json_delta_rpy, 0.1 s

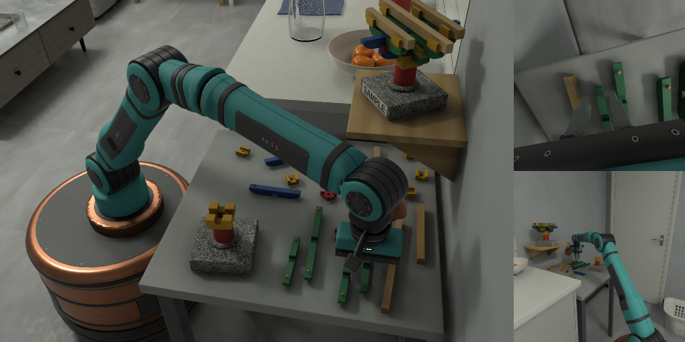R 833 -538 47, 1 0 -100, -99 11 -1, 28. Base. Camera 762 -1138 805, -15 76 -64, 99 14 -7

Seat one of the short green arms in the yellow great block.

{"arm": {"position": {"x": 0.3, "y": 0.0, "z": -7.2}}}
